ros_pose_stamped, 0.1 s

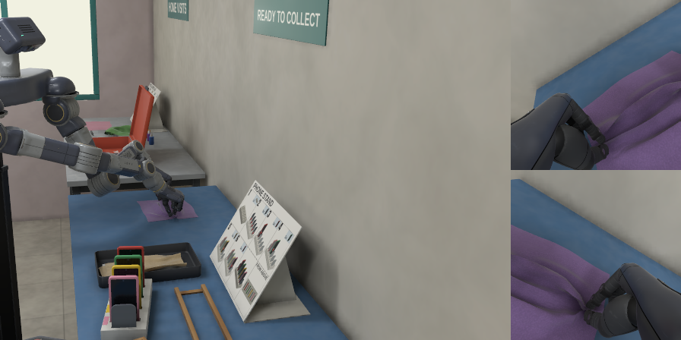R 456 352 19, -6 17 -98, 86 51 3, 0, tips 16 35 125, 20 50 125, 6 45 63, -10 43 56, -22 42 51. L 352 521 19, 10 -14 -99, -86 -51 -2, 0, tips 15 -30 125, 18 -44 123, 7 -44 64, -9 -41 57, -21 -40 52. Base. Camera 1176 -1644 820, -19 94 -28, 98 21 4
right_pose: {position: {x: 0.4563, y: 0.3517, z: 0.0191}, orientation: {x: -0.490, y: -0.867, z: -0.057, w: 0.068}}
right_gripper: {position: 0.0000}
right_thumb: {thumb_x: 0.0160, thumb_y: 0.0350, thumb_z: 0.1247}
right_index: {index_x: 0.0196, index_y: 0.0497, index_z: 0.1253}
right_middle: {middle_x: 0.0065, middle_y: 0.0449, middle_z: 0.0628}
right_ring: {ring_x: -0.0101, ring_y: 0.0434, ring_z: 0.0556}
right_little: {little_x: -0.0219, little_y: 0.0418, little_z: 0.0505}
left_pose: {position: {x: 0.3523, y: 0.5205, z: 0.0192}, orientation: {x: 0.864, y: -0.495, z: 0.079, w: 0.035}}
left_gripper: {position: 0.0000}
left_thumb: {thumb_x: 0.0153, thumb_y: -0.0298, thumb_z: 0.1246}
left_index: {index_x: 0.0178, index_y: -0.0441, index_z: 0.1231}
left_middle: {middle_x: 0.0066, middle_y: -0.0440, middle_z: 0.0637}
left_ring: {ring_x: -0.0095, ring_y: -0.0408, ring_z: 0.0573}
left_little: {little_x: -0.0214, little_y: -0.0405, little_z: 0.0519}
base: {forward: 0.0000, left: 0.0000, turn_left: 0.000}

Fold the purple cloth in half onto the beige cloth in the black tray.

right_pose: {position: {x: 0.4565, y: 0.3517, z: 0.0206}, orientation: {x: -0.490, y: -0.867, z: -0.057, w: 0.068}}
right_thumb: {thumb_x: 0.0165, thumb_y: 0.0506, thumb_z: 0.1196}
right_index: {index_x: 0.0199, index_y: 0.0357, index_z: 0.1191}
right_middle: {middle_x: 0.0065, middle_y: 0.0450, middle_z: 0.0629}
right_ring: {ring_x: -0.0103, ring_y: 0.0437, ring_z: 0.0555}
right_little: {little_x: -0.0214, little_y: 0.0413, little_z: 0.0508}
left_pose: {position: {x: 0.3520, y: 0.5208, z: 0.0202}, orientation: {x: 0.864, y: -0.495, z: 0.079, w: 0.035}}
left_thumb: {thumb_x: 0.0165, thumb_y: -0.0450, thumb_z: 0.1205}
left_index: {index_x: 0.0200, index_y: -0.0342, index_z: 0.1188}
left_middle: {middle_x: 0.0066, middle_y: -0.0444, middle_z: 0.0631}
left_ring: {ring_x: -0.0105, ring_y: -0.0417, ring_z: 0.0564}
left_little: {little_x: -0.0214, little_y: -0.0414, little_z: 0.0510}
